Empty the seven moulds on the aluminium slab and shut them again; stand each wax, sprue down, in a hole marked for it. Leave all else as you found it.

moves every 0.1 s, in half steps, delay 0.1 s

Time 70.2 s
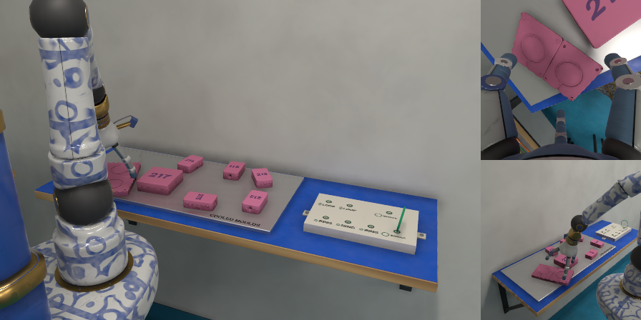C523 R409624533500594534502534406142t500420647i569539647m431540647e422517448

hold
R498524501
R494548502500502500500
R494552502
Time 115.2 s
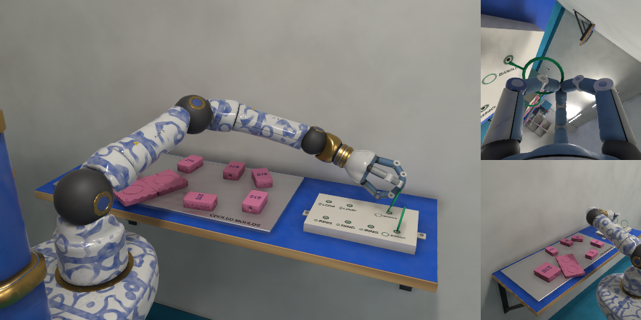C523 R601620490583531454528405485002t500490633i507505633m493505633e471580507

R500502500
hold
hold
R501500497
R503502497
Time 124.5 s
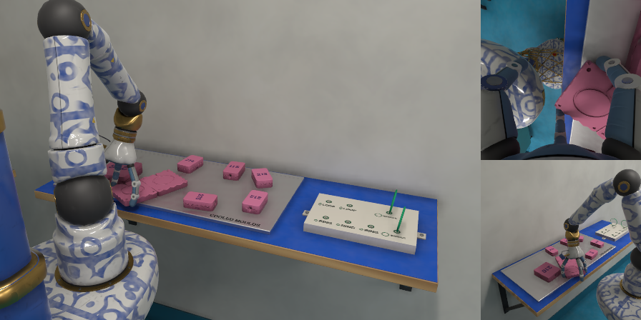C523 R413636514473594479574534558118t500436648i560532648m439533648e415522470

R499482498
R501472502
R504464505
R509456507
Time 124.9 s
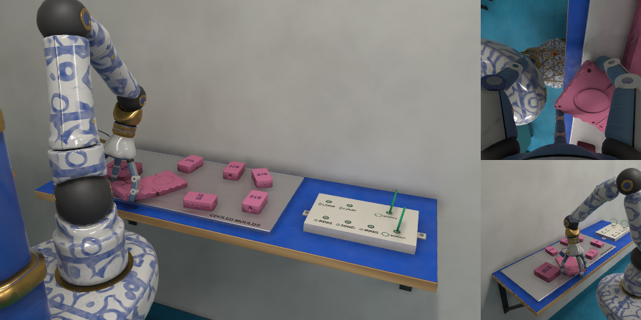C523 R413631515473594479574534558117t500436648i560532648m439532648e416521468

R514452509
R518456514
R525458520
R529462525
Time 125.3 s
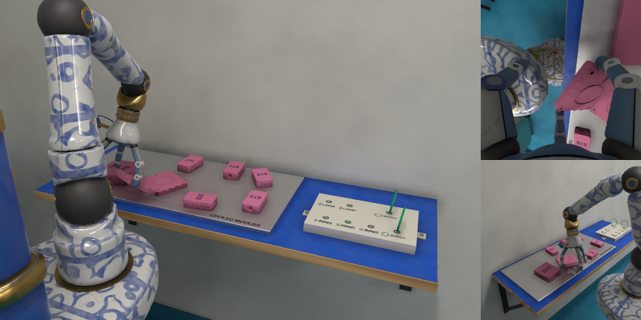C523 R417622517473594479574534558117t500436648i560531648m439532648e418520464

R534468525
R536476527
R540482530
R540490531
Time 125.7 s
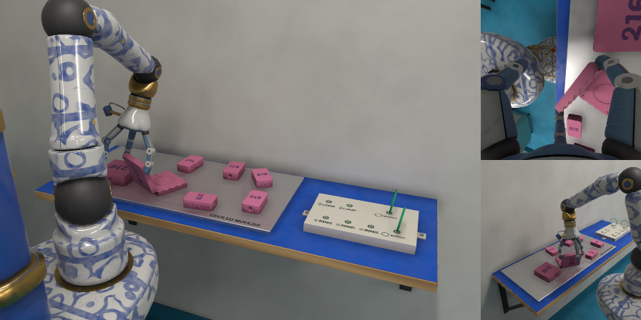C523 R424615523473594479574535558117t500436648i560530648m440531648e419520467

R542496531
R542504531
R540512530
R539520528
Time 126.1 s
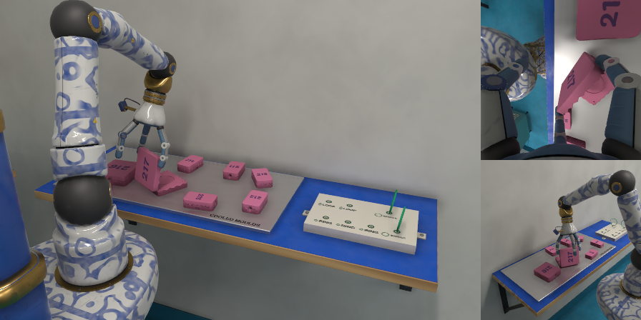C523 R433615530473594479574535558116t500436648i561530648m440531648e419523475

R538526526
R535532523e502524544
R530538521
R524544517
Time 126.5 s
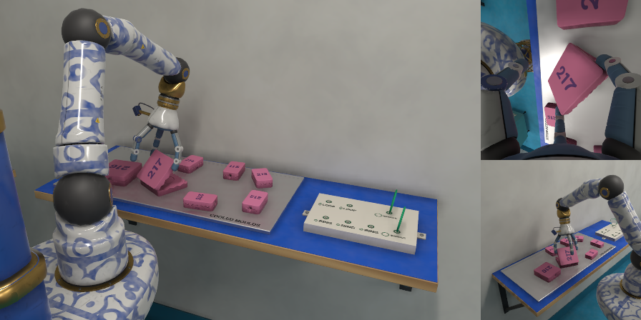C523 R441621536473594479574534558117t500436648i561531647m441531648e420528484

R520546514
R514540508m508498501
R508534503
R503528503
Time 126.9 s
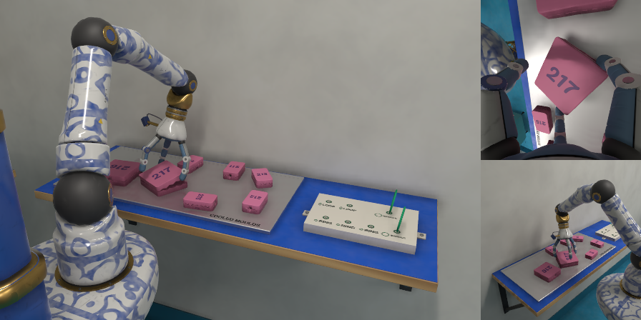C523 R445630539473594479574534558117t500436648i561531647m441531648e422533492

R503522501
R500512500
hold
hold
R497498499500510500500t500507501i481494502m517494502
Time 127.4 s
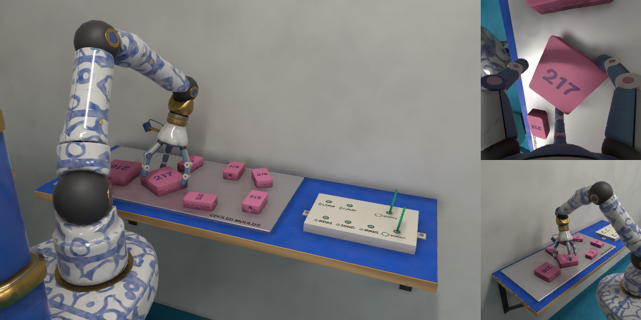C523 R446633539473594479574534558116t500436648i561531647m440530648e422535494

R497496499500522500500t500517500i469487500m529487500
R496496500500532500500t500519499i465485499m533484499
R495496498500536500500t500513499m534485499
R493498498500540500500t500503500i470492499m532489500
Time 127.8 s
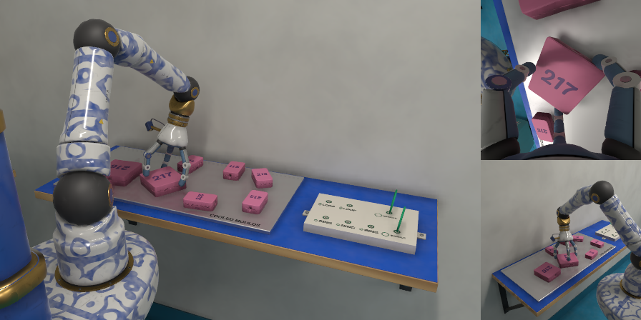C523 R445633539471594482580534550106t500447649i559526648m440529648e422534493

R494498500500544500500t500478499i502507498m503503499
R494498500502546499500t500479499i502509498m504504499
R496498500502546499500t500484498i502510497m505504498
R493498498502546499500i498508498m506504499e488488481
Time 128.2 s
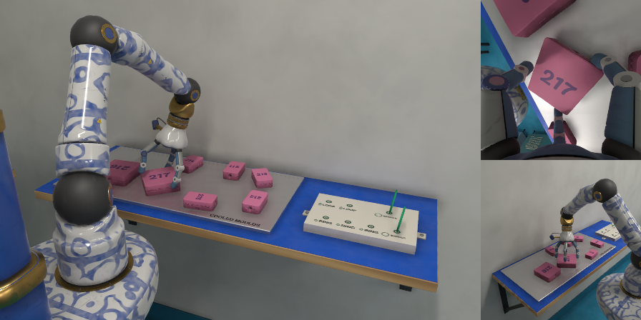C523 R444633539467594491591534523109t500444649i559524648m438529647e422532490

R493498498502544499500i496507499m507503499
R495498498500542500500i494507500m507501501
R497498499500538500500i492507501
R496500500500532500500i490506501m508495502
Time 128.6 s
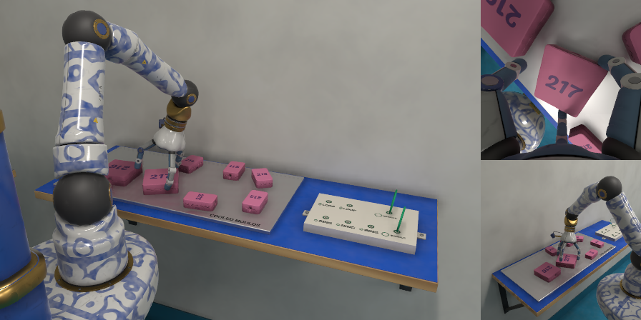C523 R442633540466594504593534488122t500435647i563533645m440539644e420529486

R496500500500528500500i490505501m510493502
R497500499500518500500i489504501m511492503
Ri488503502m512491503
Ri487502502m513490503
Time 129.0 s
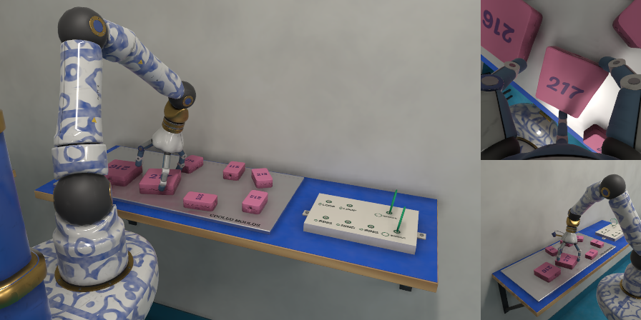C523 R442633540467594511589534471123t500434647i561536645m439539644e419527483

Rm514490503
Ri486500502m514490503
Rt500492500i493504503m507496504
Rt500488500i499507503m501502504
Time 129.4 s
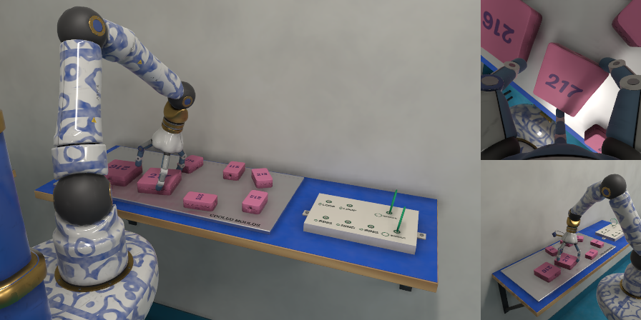C523 R441633540467594511589534471121t500434647i561537645m439532646e419527482

Rt500487500i502508503m498505504
Ri503506502m497506502
Ri502504501m496505500
Ri501503500m495503497
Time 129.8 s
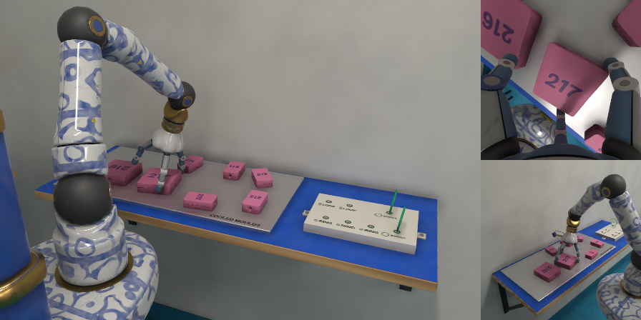C523 R442633540467594511589534470138t500420647i565544648m436537650e419527482

Rm495502497
Ri500500499
Ri501499499
Ri502498499
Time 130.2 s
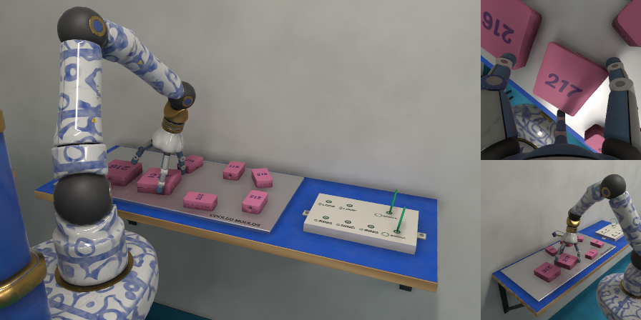C523 R442633540467594511589534470142t500420647i566547648m431540647e419527483

Ri504495499
hold
hold
R500492500
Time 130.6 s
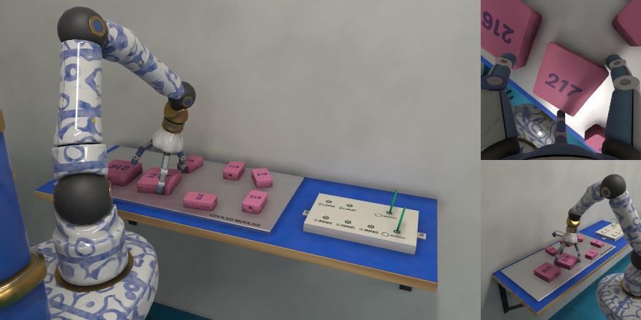C523 R442633540467594511589534470142t500420647i569542647m430540647e419527483

R500480500i500499500
R500462500
R501450502
R498466501
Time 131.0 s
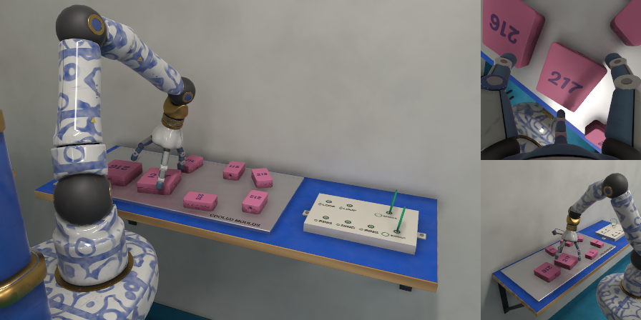C523 R442628540467594511589534470142t500420647i569540647m430540647e419526480

R500488500
hold
hold
R518482485492516497500t500503500i498499500m502499500
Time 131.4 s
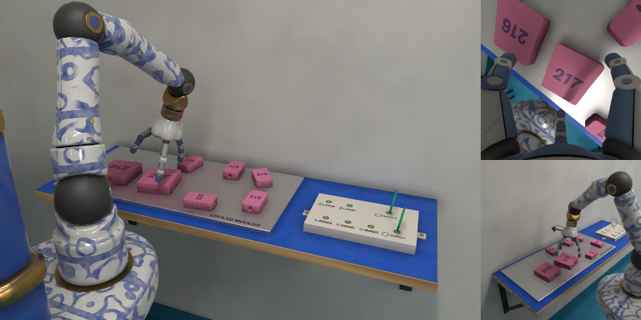C523 R442624540467594511589535470142t500420647i569540647m430540647e419525477

R535466469485536495500t500508500i493496500m507496500
R547468460478554494500t500512500i490494500m510494500
R552482456472568489500t500510500i491495500m509494500
R553490455471576488500t500508499i493496499m508495499
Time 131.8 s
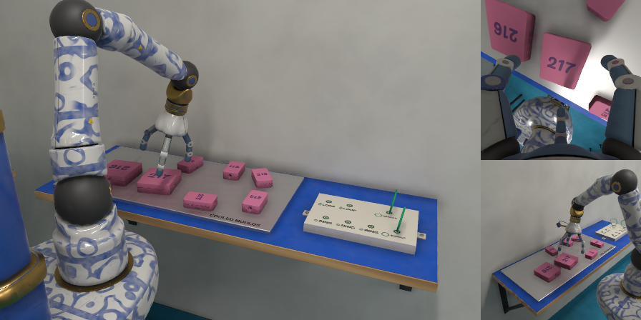C523 R448619534472596509579528446129t500427647i563536647m437537647e420523473

R553494454475580486500i497498499m503498499e486498492
R553498454476580483500t500501500i501500500m500501500
R551502454478580483500t500502502i491494501m509495501
R553506454482580481500t500498500i499499500m501499500
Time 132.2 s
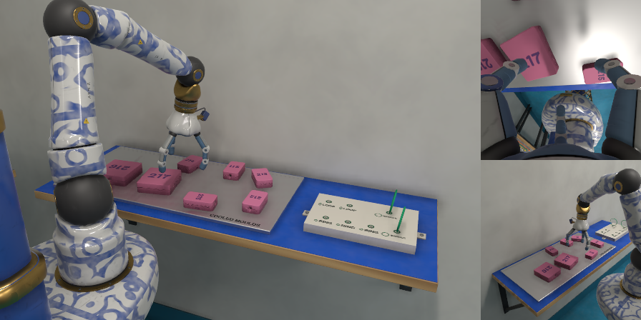C523 R460618524485599503537508407114t500435646i557533647m443533647e418522470

R553512455485576482500t500502500i496498500m504498500
R549526459488562485500t500501499i503502499m497502499
R540536465491544488500
R524524480496522491500
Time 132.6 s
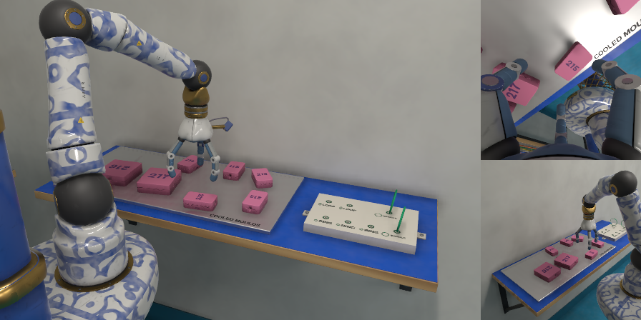C523 R470620515495600497487497401108t500435647i553530647m447531647e414524474

R508508493i501501500
hold
R498500501500500500500
R500504500
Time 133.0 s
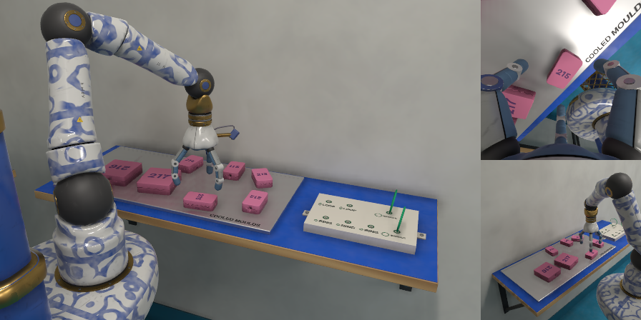C523 R475624511499600495472495404111t500437647i555532646m445532646e413525477

R499526503
R497546503500498500500
R498550501
R500542500
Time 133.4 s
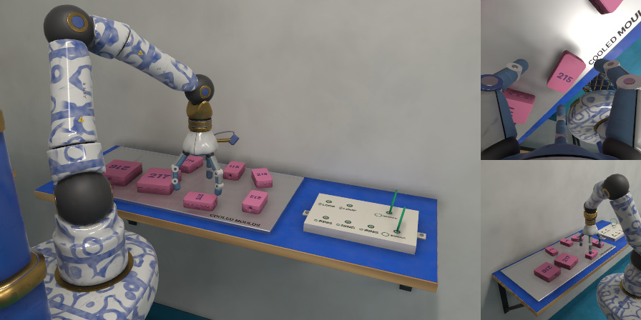C523 R474628512499600495472495404111t500437646i556532647m445532646e414527481

R500530500500500500500
R500518500
hold
hold
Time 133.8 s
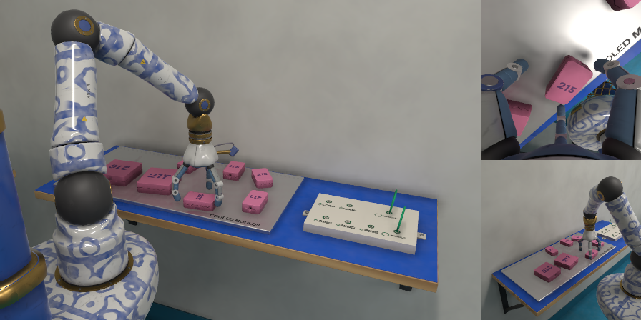C523 R474637512499600495473495404111t500437647i556532647m445532646e415529485

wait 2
Rt500503500i497499500m503498500
Rt500509500i493496500m508495500
Rt500512500i489494500m511493500
Ri490494500m511493500
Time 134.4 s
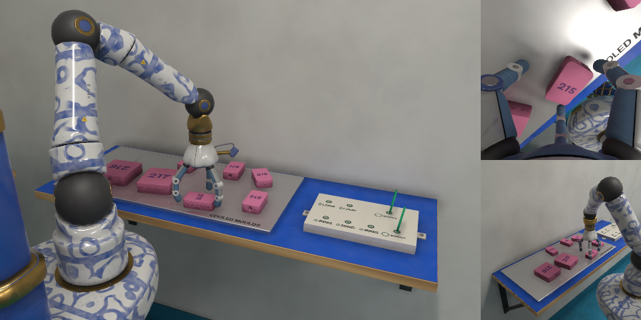C523 R474637512499600495473495404105t500440647i553531647m448530646e415529485

Rt500506500i495497500m501499500
R500500500t500503500i501501500m500501500
Rt500504500
Rt500506500
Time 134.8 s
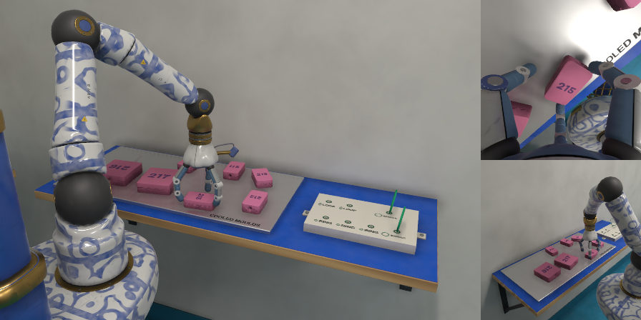C523 R474637512499600495473495404092t500450647i549527646m451527646e415529485

Rt500511494
Rt500512491
Rt500506497i495498500m505498500
Rt500503503i484492499m516492499
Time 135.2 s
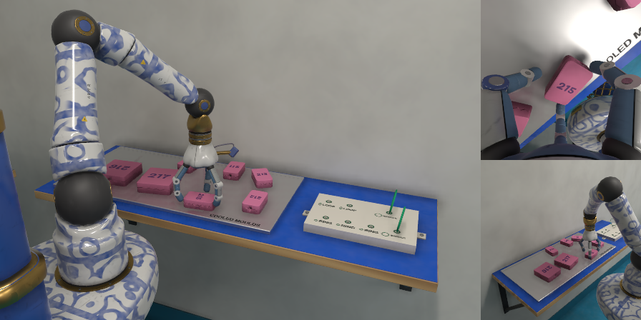C523 R474637512499600495473495404087t500459644i550528646m451527646e415529485

Rt500509503i473485496m527485496
Rt500516499i466481493m534482492
Rt500514497
Ri467489493
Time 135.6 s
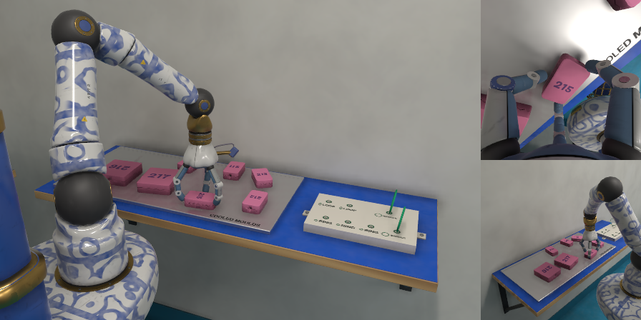C523 R474637512499600495473495404071t500471643i548520646m454519646e415529485

R500500500498500501500t500506498
R500500500493500503500m533490492
R500502500486500503500
R499504498484500504500
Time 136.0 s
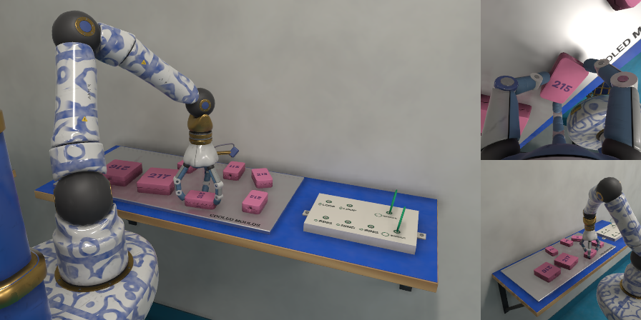C523 R474637512498600494473493404069t500473643i548519646m454518646e415530486

R498506494485500506500t500505498i467491493
R496506491487500505500i466491493
R496506489486500503500
R496504491484500504500t500505499m534491492
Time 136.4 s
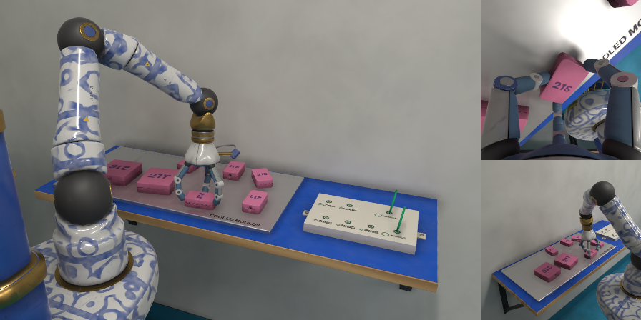C523 R474637511495598483473483405069t500473642i548519646m454518646e415534492

R497502493485500506500
R499496498491500504500m534492492
R501492502
hold
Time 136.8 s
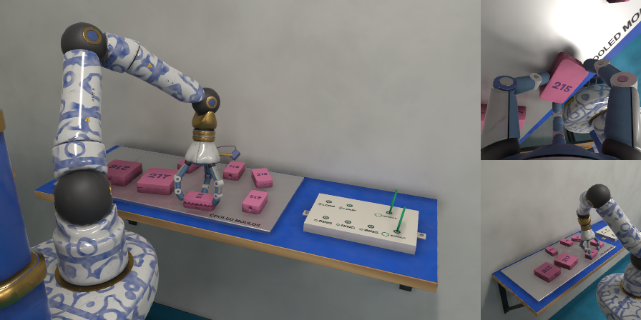C523 R474637510492596474474473407069t500472642i547518646m454517646e415536495

Rt500506498
hold
Rm534493492
Rt500504499i470494495m531495494
Rt500497501i478498498m523499497
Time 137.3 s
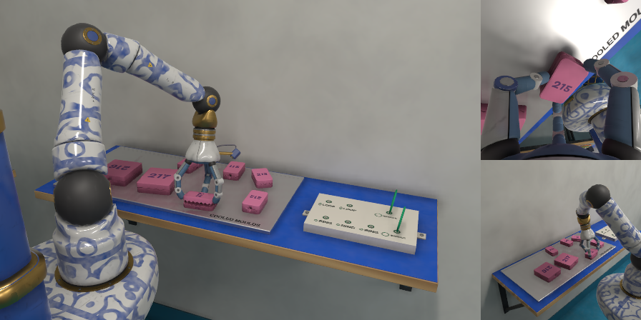C523 R474636510492596474474473408069t500472643i547518646m454518646e415537496

R500498500502500499500t500493502i483502499m517502499
Rt500491502i487504499m513505499
R500500500498500501500t500491502i491503500m509503500
R500500500498500501500t500493501i493503500m507502500
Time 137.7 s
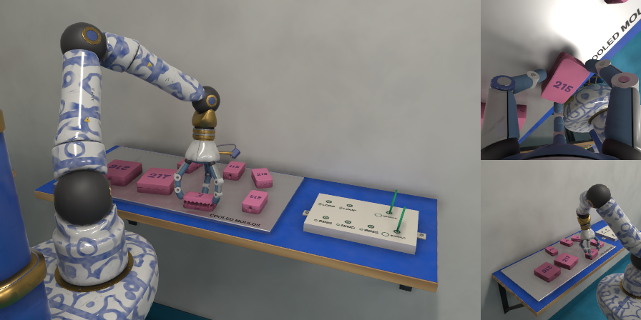C523 R474636510493596474474473407077t500465645i548522647m453521647e415536495

Rt500494501i495502500m505502500
R500498500502500499500i495502500m505502500
R500500500t500497501i496502500m504502500
Rm504502500
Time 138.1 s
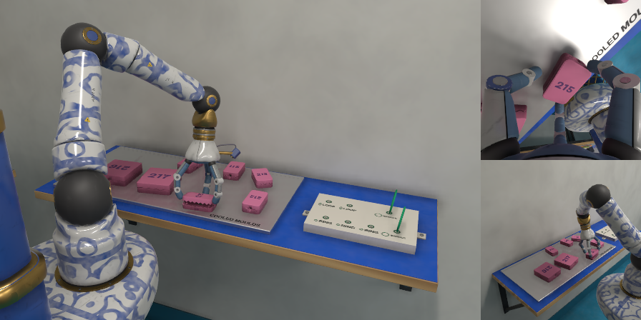C523 R474636510493596474474473407083t500458646i549525647m453523647e415536495

Rt500498500i496501500m503501500
R500496500502500499500i497501500m503501500
R501490502511500496500m503501500
R503484503523500493500
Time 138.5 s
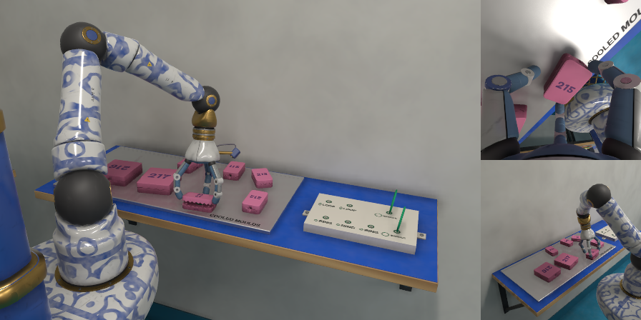C523 R474636510493596475474474407086t500456646i549526647m453525647e415536495

R504472505537500490500
R504466509544500487500
R503468512542500488500
R505476517534500489500
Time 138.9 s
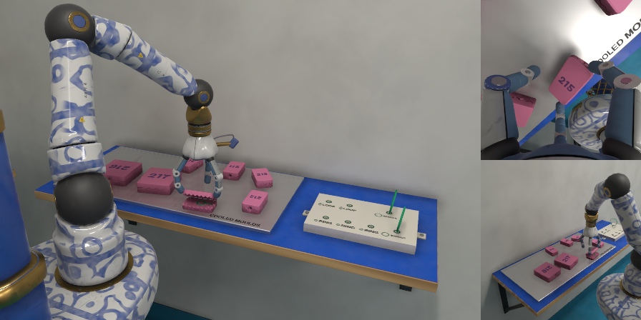C523 R475630513501600503472504404087t500455646i549527647m452526647e415526479

R507484523523500493500m503500500
R507488523513500495500
R504494516506500498500
hold
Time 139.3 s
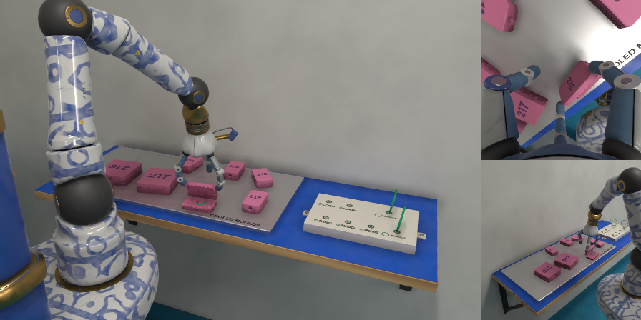C523 R476627518506598519473520406087t500456646i549527647m452526647e417521467

hold
hold
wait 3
R507504517486500503500
R511510534471500509500
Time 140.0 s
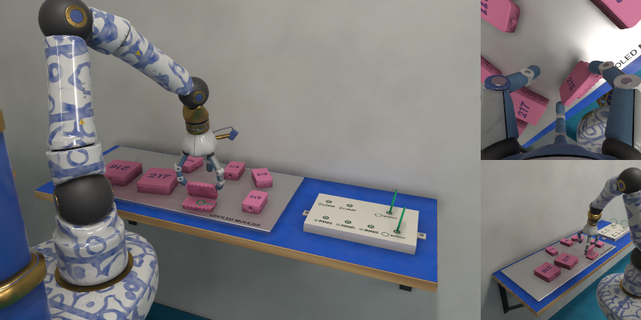C523 R476627518505598519473520406087t500456646i549527647m452526647e417521467

R510522541466500511500
R509526533471500509500
R507528523494500502500
R505526517517500495500
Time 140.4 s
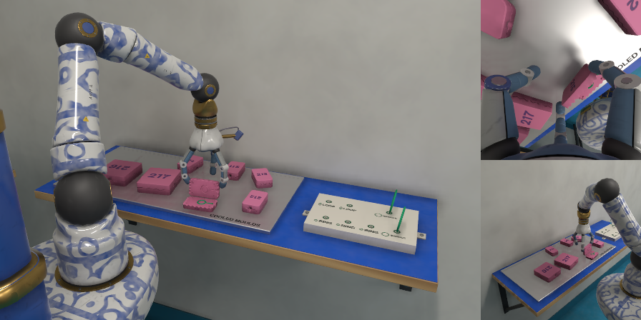C523 R478630525499600497473497404087t500456646i550527646m453526646e416532490

R501522508537500490500
R500522504548500485500
R499516498542500488500
R500508494531500490500
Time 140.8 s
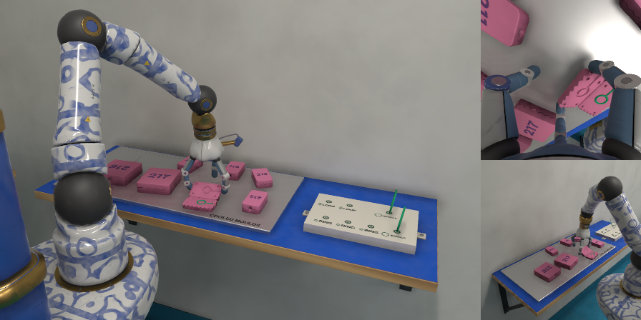C523 R479636529505598519473520406087t500455646i550527646m453526647e419528483

R500504494517500495500
hold
hold
hold
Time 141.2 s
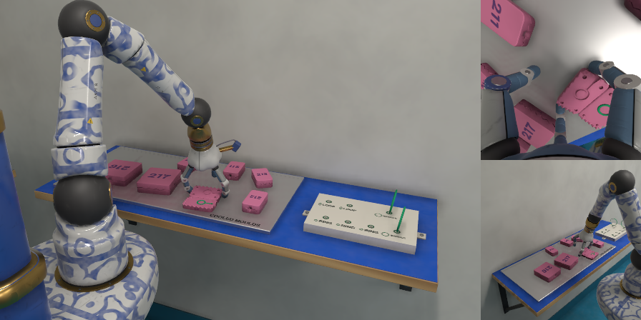C523 R479637528509594533474534410087t500455646i549527646m452526647e423524475

R500498500t500499500
R500490500t500495500i499501500m501501500
R500468500t500488500i502503500m497503500
R500452500t500484500i504504500m494505500
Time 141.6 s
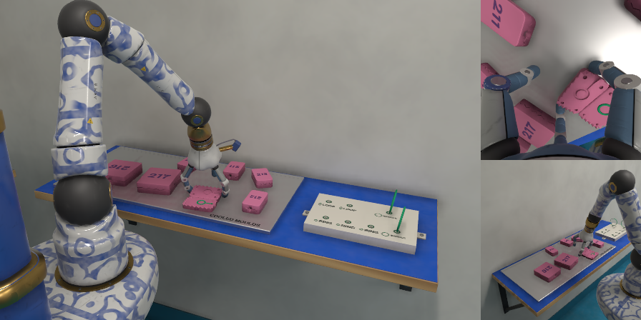C523 R479636528509594533474534410088t500454646i550527646m452526647e423523475

R500464500t500487500i504503500m494504500
hold
hold
hold
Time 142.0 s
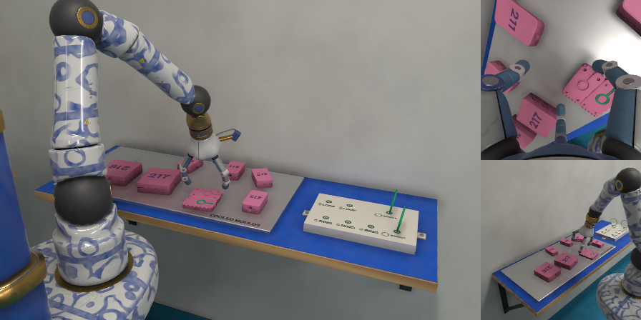C523 R479630528509594533474534410107t500438646i553531647m446531647e421521470

hold
hold
hold
hold
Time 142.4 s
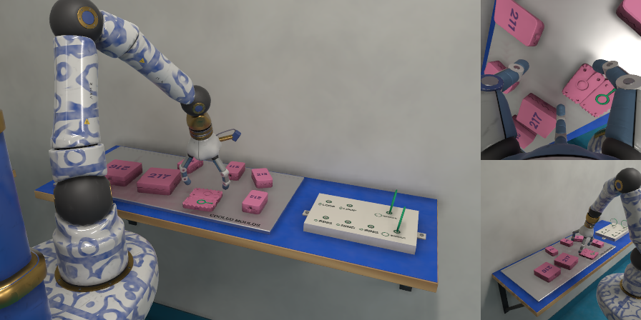C523 R479630528509594533474534410108t500438646i554531646m446531647e421521470

R497490488493476492500t500506500i498499500m501499500
R494484474484450487500t500511500i493496500m506497500
R492488469480436486500t500514500i489494500m510494500
R495498470478430487500t500509500i489494500m510494500
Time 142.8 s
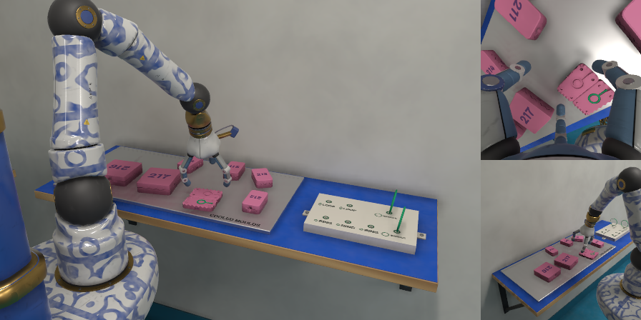C523 R478628525508595529493530405102t500443646i552530646m447530647e422520467

R495504472478426487500i489494499m510494500
R494504472479424489500t500502500i490494495m510494496
R493506471480424493500t500503500i490494491m511494493
R493510471479424495500t500508496i489493488m511494489
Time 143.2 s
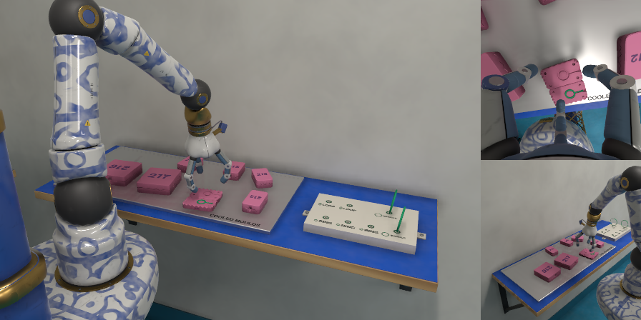C523 R477628518505598518547513413076t500452646i538522645m460523646e423520465

R493514471480424497500t500511491i490494490m511494489
R493520471483426500500t500512489i490494495m510495493
R495530470486436501500t500512490i497498498m508495496
R494534474488448503500t500509494i496498500m503498499e501510530
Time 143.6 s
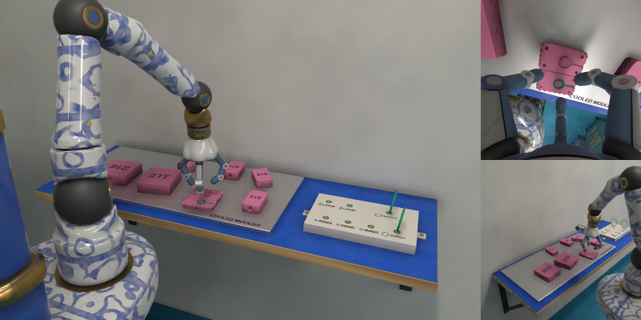C523 R475632512502600506587501452048t500464638i525514633m474515634e425520466

R496524484493470503500t500506498i497499500m503498500
Rt500504499m502499500
Rt500495502i497498499m503498499
Rt500503500i499499500m501500500
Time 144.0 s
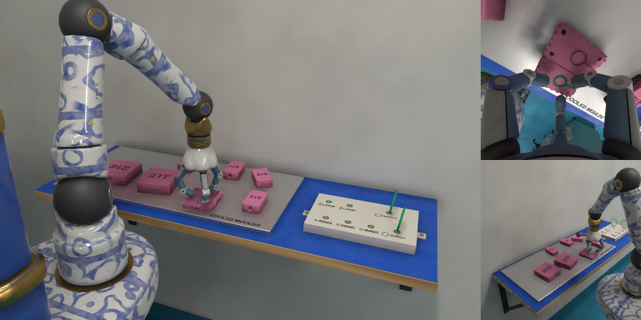C523 R475637508500600500597500475035t500473633i521513633m478512633e425522470

Rt500503499
R500504500500502500500
R500508500500504500500
R499512498500506500500t500501500
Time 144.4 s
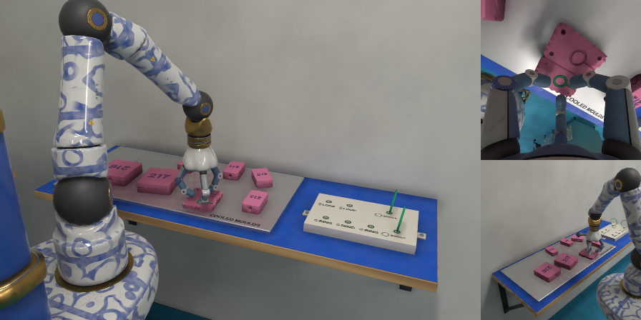C523 R475637508500600500597500474032t500475633i520512633m480512633e425522471

R499512498
R500510500
R500510500
R500512500
